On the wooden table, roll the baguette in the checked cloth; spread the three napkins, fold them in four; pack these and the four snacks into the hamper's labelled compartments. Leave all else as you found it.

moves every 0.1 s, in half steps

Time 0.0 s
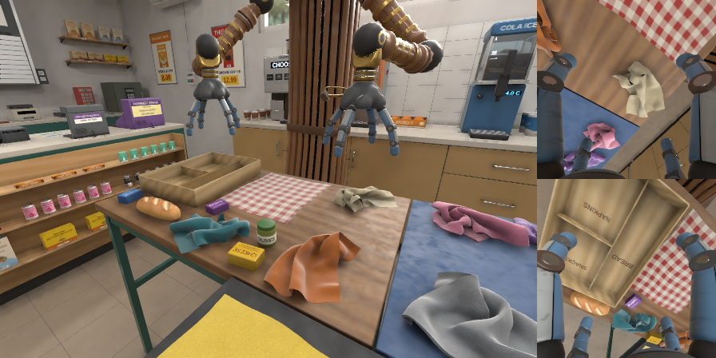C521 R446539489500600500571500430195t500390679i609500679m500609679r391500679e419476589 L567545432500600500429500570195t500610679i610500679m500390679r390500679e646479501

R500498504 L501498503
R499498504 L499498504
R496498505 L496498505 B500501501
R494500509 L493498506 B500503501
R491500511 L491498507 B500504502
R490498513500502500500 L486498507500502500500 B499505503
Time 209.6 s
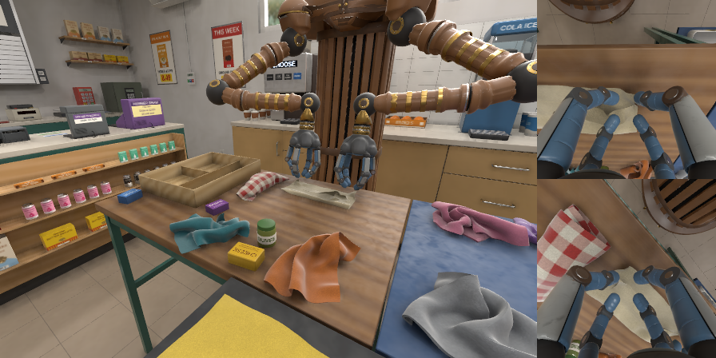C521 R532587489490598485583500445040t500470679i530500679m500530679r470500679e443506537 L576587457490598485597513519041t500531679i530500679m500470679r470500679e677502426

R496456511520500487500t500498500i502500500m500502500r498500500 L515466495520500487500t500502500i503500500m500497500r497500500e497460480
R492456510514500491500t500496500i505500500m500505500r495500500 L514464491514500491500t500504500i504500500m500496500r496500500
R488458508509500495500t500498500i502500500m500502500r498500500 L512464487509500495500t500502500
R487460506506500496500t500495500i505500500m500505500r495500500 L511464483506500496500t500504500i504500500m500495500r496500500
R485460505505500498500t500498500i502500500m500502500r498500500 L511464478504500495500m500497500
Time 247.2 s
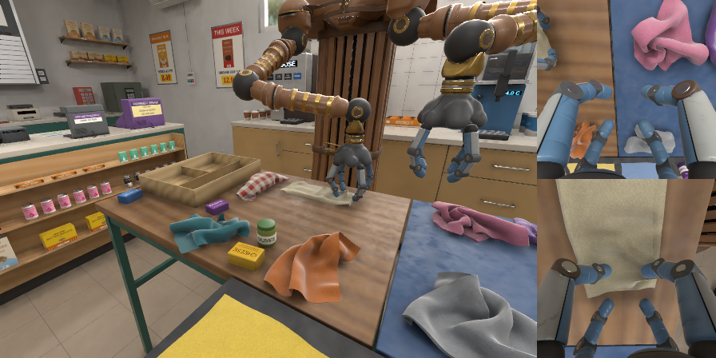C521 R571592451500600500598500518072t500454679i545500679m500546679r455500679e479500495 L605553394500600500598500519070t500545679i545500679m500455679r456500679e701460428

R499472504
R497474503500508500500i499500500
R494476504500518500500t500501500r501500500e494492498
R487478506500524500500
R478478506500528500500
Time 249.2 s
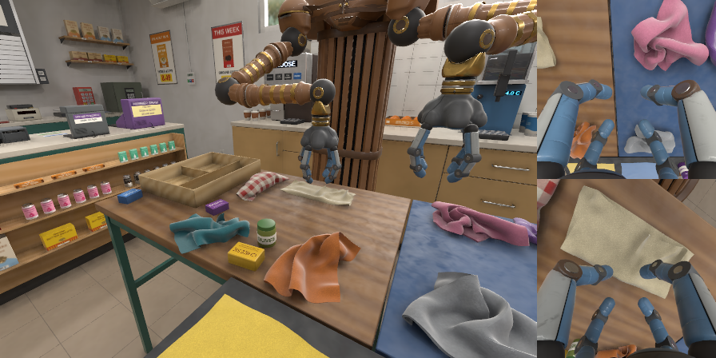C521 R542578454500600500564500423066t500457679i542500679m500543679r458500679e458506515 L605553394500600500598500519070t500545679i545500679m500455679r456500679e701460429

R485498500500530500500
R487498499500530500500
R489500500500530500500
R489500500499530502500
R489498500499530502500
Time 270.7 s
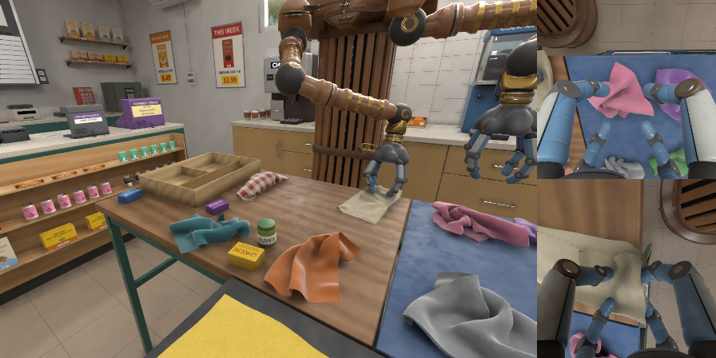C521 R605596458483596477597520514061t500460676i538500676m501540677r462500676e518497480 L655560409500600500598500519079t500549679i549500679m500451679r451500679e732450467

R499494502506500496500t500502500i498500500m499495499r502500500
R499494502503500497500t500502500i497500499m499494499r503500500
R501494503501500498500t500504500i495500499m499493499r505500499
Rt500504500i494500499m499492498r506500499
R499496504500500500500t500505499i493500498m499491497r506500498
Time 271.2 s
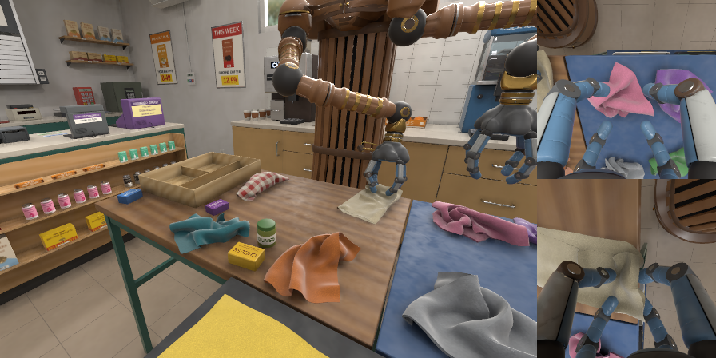C521 R606595459486597480597517515050t500465677i533500675m501534676r467500675e516497480 L655560409500600500598500519079t500549679i549500679m500451679r451500679e732450467

R499496504t500505499i494500499m499492498r506500499
Rt500506498i493500498m500492498r507500498
R501498503t500506498i493500498m500493498r507500498
Rt500506498i492500497m500493497r508500497
R500496504t500496504i507500505m500507505r493500505
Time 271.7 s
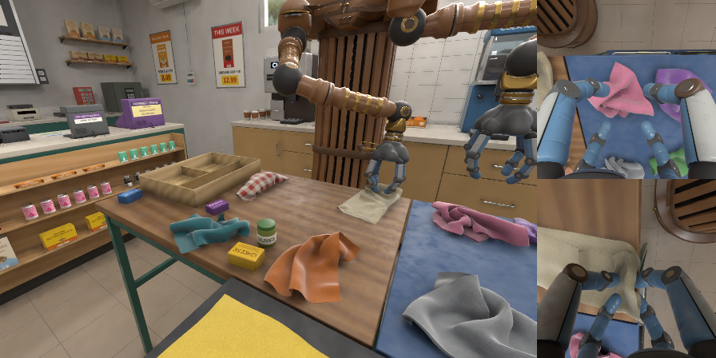C521 R606595459486597480597517515030t500473674i523500673m500523672r477500673e516496480 L655560409500600500598500519079t500549679i549500679m500451679r451500679e732450467

Rt500495505i507500506m500507506r493500506
Rt500497504i506500506r494500506
Rt500503501i499500502m500499502r501500502
Rt500502499i498500499m500498499r502500499
Rt500508496i488500494m500488495r512500494
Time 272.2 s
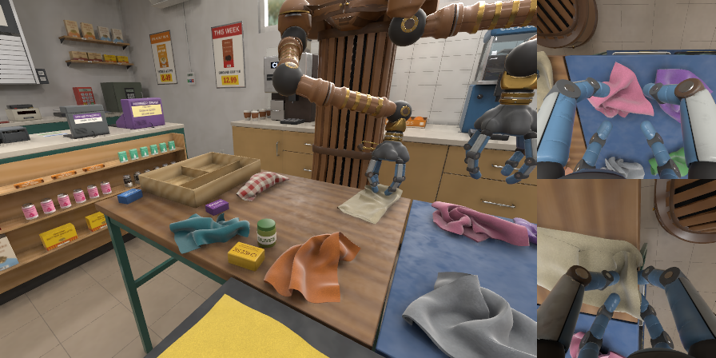C521 R606594459486597480597517515037t500471679i528500679m500528678r472500679e516496480 L655560409500600500598500519079t500549679i549500679m500451679r451500679e732450467

Rt500504500i497500500m500497500r504500500
Rt500501500i498500500m500499500r502500500
Rt500504498i493500497m500494497r507500497
Rt500512494i482500491m500483491r517500491
Rt500512494i482500491m500483491r517500491
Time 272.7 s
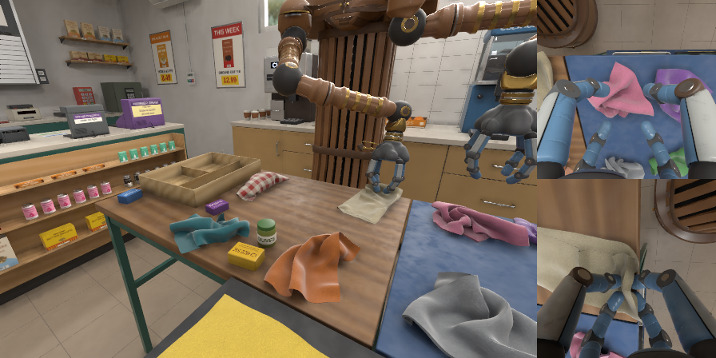C521 R606594459486597480597517515017t500480675i516500673m500517673r484500673e516496480 L655560409500600500598500519079t500549679i549500679m500451679r451500679e732450467

Ri489500495
Rm499493497r507502497
R501498503t500504499r507502497
Ri493499496m498493497
R500498504t500505498i492499496m498492496r508502496
Rt500505498
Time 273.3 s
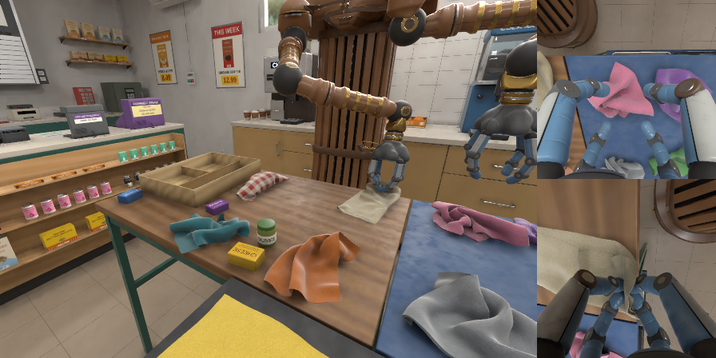C521 R606594459486597480597517515008t500485674i512501672m502512672r488498672e516496480 L655560409500600500598500519079t500549679i549500679m500451679r451500679e732450467

Ri491499495m498491495
Rt500506497r509502495
Ri490499495
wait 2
Rr510502495
Rt500506497i490499494m499490495
R497494501501500498500
R496488499503500499500i489499494
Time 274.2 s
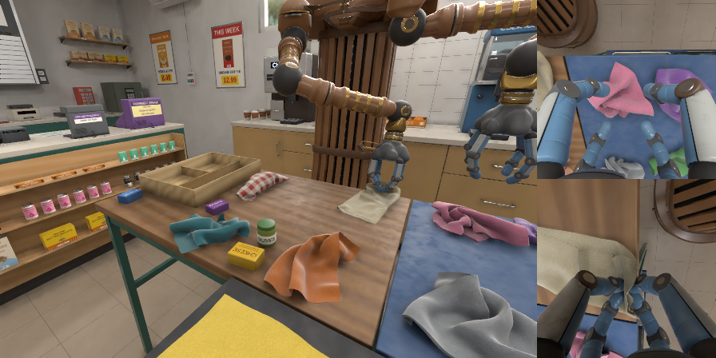C521 R606594459486597480598517515007t500485674i512501673m501512673r488497673e515496480 L655560409500600500598500519079t500549679i549500679m500451679r451500679e732450467

R491480494505502498500t500507497
R487472490507502494500r511503494e480484496
R483466484509502493500i488499493m499489494e469480496
R478464478512502492500t500507496e466484499
R477466478515502489500i487499493e460488503
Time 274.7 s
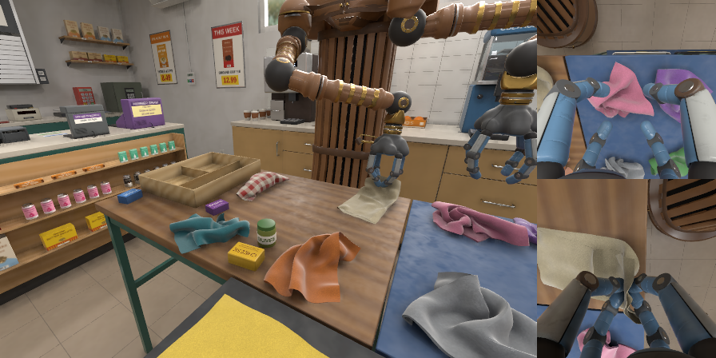C521 R602587455491599488598511514006t500486675i512501674m502512674r489497673e508492480 L655560409500600500598500519079t500549679i549500679m500451679r451500679e732450467

R475466477516502487500r511503494
R473470476516504487500m498488493
R474474474518504488500t500508496r512503493
R475480477518504488500
R477484478517504485500
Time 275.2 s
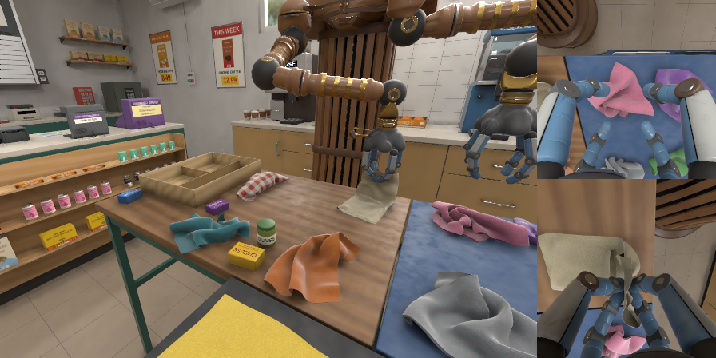C521 R596580449502600503599498512006t500486675i512501675m502512674r489497674e497492482 L655560409500600500598500519079t500549679i549500679m500451679r451500679e732450467

R477486478517502485500i486499492m498487493
R478488480516502487500
R476490480516504487500t500508495r513503493
R477492478519504486500e491506507
R477496478517504485500
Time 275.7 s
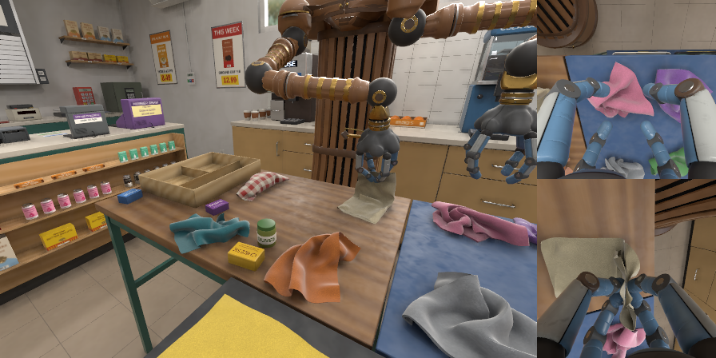C521 R590576443516597519598483507005t500486675i512501675m501511674r489497674e491494486 L655560409500600500598500519079t500549679i549500679m500451679r451500679e732450467

R475498477516504487500r513503492
R475502477516502487500
R473506476516502487500i485499491
R473512476517504485500
R474514474515504484500
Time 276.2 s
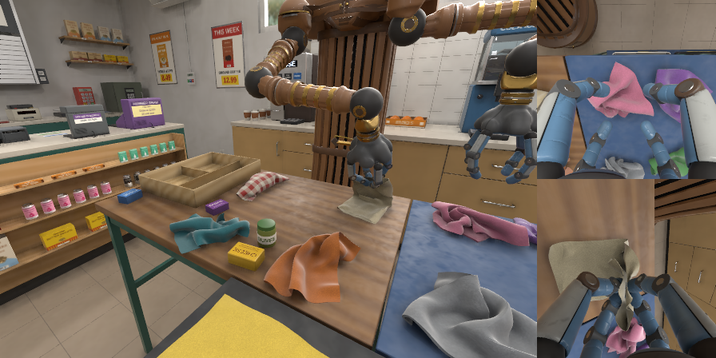C521 R583578436531588535594467499005t500486675i512501675m501511674r489497674e491499488 L655560409500600500598500519079t500549679i549500679m500451679r451500679e732450467

R471514475514504486500
R471516475513504488500
R472522474513502488500
R473528472513502488500e551502486
R474534474511504489500e554500483
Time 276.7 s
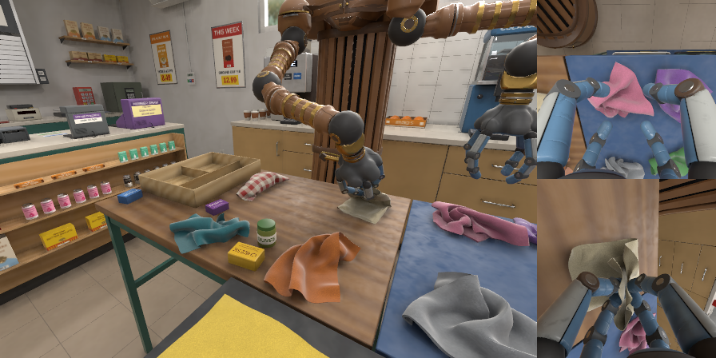C521 R575583428543578546589456491005t500486675i512501675m501511674r489497674e499502487 L655560409500600500598500519079t500549679i549500679m500451679r451500679e732450467

R475534477508504490500
R479532483507502492500
R483528489506500496500 L499498504
R490520494503500499500
R494512498500500500500
